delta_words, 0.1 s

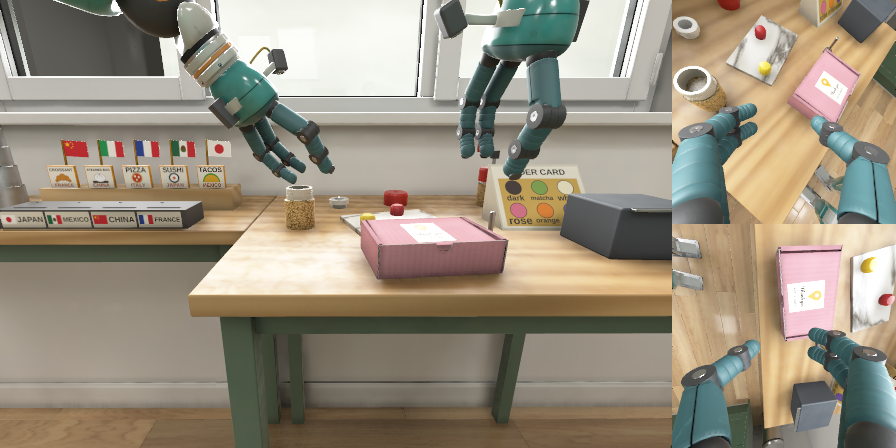R 167 21 337, -2 98 19, -9 -20 98, 53, tips 0 -36 145, 12 35 146, -12 35 146. L -40 46 432, 60 75 29, 61 -18 -77, 60, tips 0 39 145, 12 -38 147, -12 -38 146. Base. Head 8 16. Camera 173, 0 28 96, 100 0 0

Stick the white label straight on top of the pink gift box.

done
